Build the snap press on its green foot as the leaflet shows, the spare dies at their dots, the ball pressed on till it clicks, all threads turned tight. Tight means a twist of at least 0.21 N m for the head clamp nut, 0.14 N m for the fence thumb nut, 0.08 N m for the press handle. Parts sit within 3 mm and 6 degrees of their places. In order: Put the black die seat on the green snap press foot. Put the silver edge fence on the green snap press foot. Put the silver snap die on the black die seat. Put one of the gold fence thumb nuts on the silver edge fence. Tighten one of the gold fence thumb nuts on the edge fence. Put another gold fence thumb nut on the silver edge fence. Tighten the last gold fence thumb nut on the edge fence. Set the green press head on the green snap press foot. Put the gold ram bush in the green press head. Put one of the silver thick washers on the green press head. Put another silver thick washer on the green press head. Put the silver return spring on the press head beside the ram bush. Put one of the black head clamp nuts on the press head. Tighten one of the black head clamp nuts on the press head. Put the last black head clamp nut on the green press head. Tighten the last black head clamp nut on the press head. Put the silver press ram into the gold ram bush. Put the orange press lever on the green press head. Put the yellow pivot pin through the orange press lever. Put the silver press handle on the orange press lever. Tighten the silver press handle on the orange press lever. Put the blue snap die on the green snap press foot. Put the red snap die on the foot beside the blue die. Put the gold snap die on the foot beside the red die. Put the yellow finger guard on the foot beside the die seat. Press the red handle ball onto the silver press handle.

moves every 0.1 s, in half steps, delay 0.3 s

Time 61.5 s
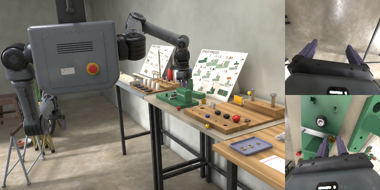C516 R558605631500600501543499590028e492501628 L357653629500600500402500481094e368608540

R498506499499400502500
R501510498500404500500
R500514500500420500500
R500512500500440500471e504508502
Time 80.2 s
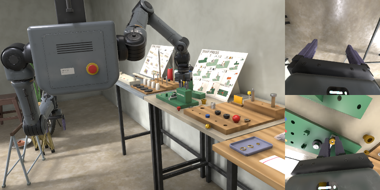C516 R557608631499600500577500436020e506483619 L356653629500600500402500481094e368608540

R511500496499604497500
R509500495499602497500
R509500495499604497500e533482475
R509500495499604497500e536484474
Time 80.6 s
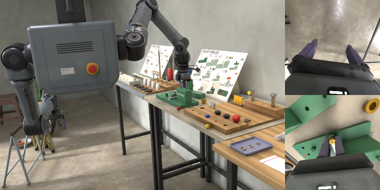C516 R557608631499600500510500401020e512478615 L356653630500600500402500481094e368608540

R510500493498604499500e533486475
R510500493498604499500e533488475
R510500493498604499500e534490473
R510500493498604499500e536492474
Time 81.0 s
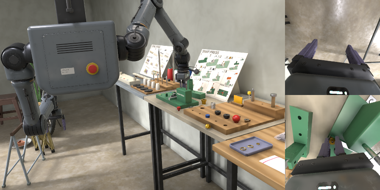C516 R557608631500600500437500422020e519475609 L356653630500600500402500481094e368608540

R508500492496600498500e533492475
R508500492496584498500
R508500492498562499510
R508500492498536499509
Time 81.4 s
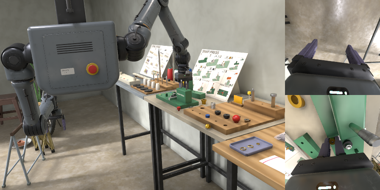C516 R557608631500600501401500488020e527473604 L356653630500600500402500481094e368608540

hold
hold
R500500500500498500500
R500494500501478498500
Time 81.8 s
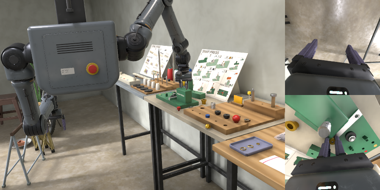C516 R558608630500600500403500526029e529472601 L357653630500600500402500481094e368608540

R501488498500452500500
R501486498500426500500
R502490501500408500500
R499496502500400500500
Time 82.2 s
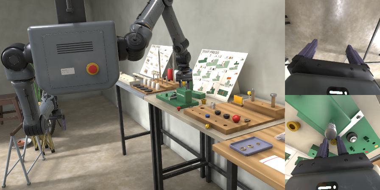C516 R558607630500600500401500514029e527471602 L357653629500600500402500481094e368608540

R499498502500398500500e471508522
R500500500500400500500
R500500500500400500500
R500500500498398499500
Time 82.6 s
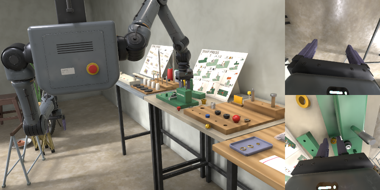C516 R558605630500600500416500446029e519472607 L357653629500600500402500481094e368608540

R500500500500398500500
R500500500499400502500e478516519
R500500500499400502500
R500500500500398500500
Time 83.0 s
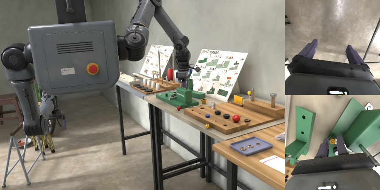C516 R558605630501600500479500402029e512476613 L357653629500600500402500481094e368608540

R500500500500398500500
R500500500500400500500e479522517
R500500500500400500500
R500500500500400500500
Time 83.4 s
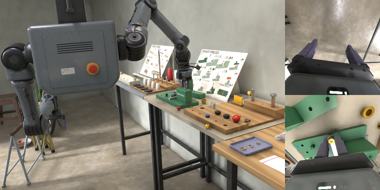C516 R558605630500600500554499416029e506481618 L357653629500600500402500481094e368608540

R500502500499398502500
R500500500499398502500e485524515
R500500500500400500500
R500500500500400500500
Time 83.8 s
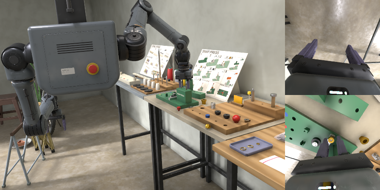C516 R558605630501600500598499479029e501487622 L357653629500600500402500481094e368608540

R501502498499400502500e486526511
R500506500499398502500
R502510501500402500500
R500512500500418500500
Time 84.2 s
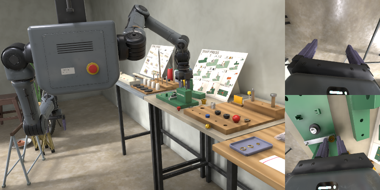C516 R558605630501600499584500554029e497492625 L357653629500600500402500481094e368608540

R500512500500440500471e497520507
R500508500500468500500
hold
hold
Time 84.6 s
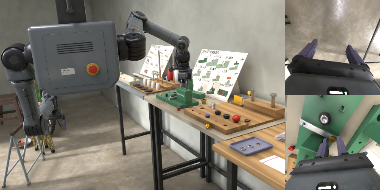C516 R558607630501600499532500595029e495499627 L357653629500600500402500481094e368608540

R499500497499500502500
hold
hold
hold
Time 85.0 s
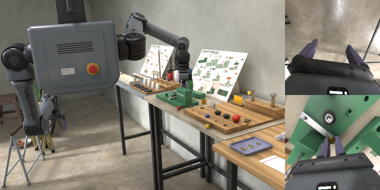C516 R559608631501600500523500597020e495500628 L357653630500600500402500481094e368608540

R499500497500526500500
R499500497500552500500
R499500497500576500500
R499500497500594500500e516470488
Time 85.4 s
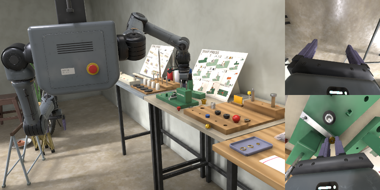C516 R559608631500600500531500595020e495499627 L357653630500600500402500481094e368608540

R500500500500600500500
R500500500500602500500
R501500503501602498500
R503500503501602498500e523470484
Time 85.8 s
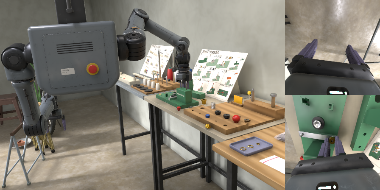C516 R558608630500600499583500555020e498493625 L357653629500600500402500481094e368609540

R503500503501602498500
R505500504501602498500
R507500505501602498500
R507500503501602498500e529474480
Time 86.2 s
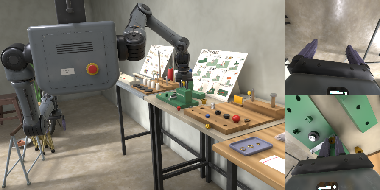C516 R557608630500600499598500480020e503487622 L357653629500600500402500481094e368608540

R509500504501602498500e531472479
R510500502501602498500e531476479
R511500500502604496500e529480480
R512500499500604496500e529482478
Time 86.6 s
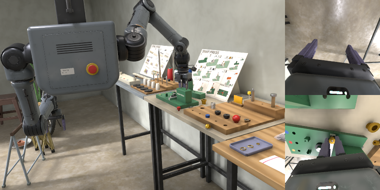C516 R557608630499600499563500422020e507483619 L356653629500600500402500481094e368609540

R512500499499602497500
R511500496499602497500
R506500496499604497500
R504500495500604500500
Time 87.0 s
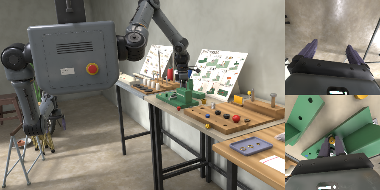C516 R557608631499600500479500402019e515477613 L357653630500600500402500481094e368608540

R504500495500604500500
R504500495498598499500e534488473
R502500496498568499500
R501500498500536500500
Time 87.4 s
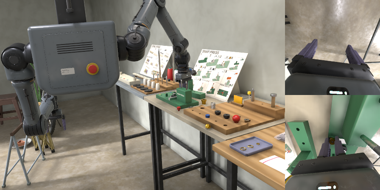C516 R558608631500600501416500446019e522474608 L357653630500600500402500481094e368608540

R500500500500524500500
R499500502500520500500
R502500501500518500500
R502500501500518500500
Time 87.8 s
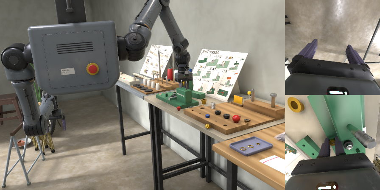C516 R558608630500600500402500480020e525473605 L357653629500600500402500481094e368608540

hold
hold
R502500501502514501500
R502500501502526501500
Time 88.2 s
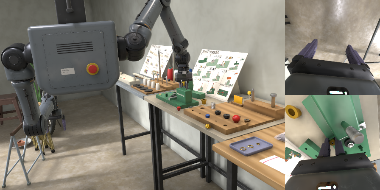C516 R558608630500600500400500492019e526473604 L357653629500600500402500481094e368608540

R502500501500528500500
R502500501498526499500
R502500501500522500500
R502500501501516498500
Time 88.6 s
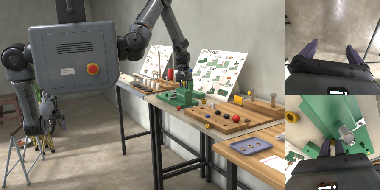C516 R557608631500600500400500507019e528472602 L357653629500600500402500481094e368608540

hold
R503500499500504500500
hold
hold
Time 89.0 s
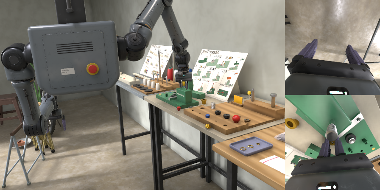C516 R557608631500600500401500517019e529472602 L357653629500600500402500481094e368608540

R503500499500516500500
R503500499500528500500
R503500499500532500500
R503500499500530500500
R503500499500522500500
